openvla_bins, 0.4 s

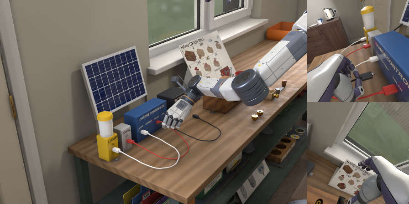R 298 -472 1681, 4 92 39, -73 -24 64, 96, tips 15 -12 123, 21 106 124, 4 106 125, -13 107 122, -28 104 102. L 54 108 1510, -36 82 45, 50 -24 83, 0, tips 18 -36 106, 19 -53 108, 7 -45 66, -10 -42 58, -21 -41 53. Base. Camera 751, -4 -92 -39

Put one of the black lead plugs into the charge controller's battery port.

128 128 128 128 128 128 255 128 128 128 128 128 128 128 128 128 128 128 128 128 128 128 107 140 135 125 131 131 0 128 127 128 129 130 127 128 128 127 128 128 127 128 127 127 128 128 128
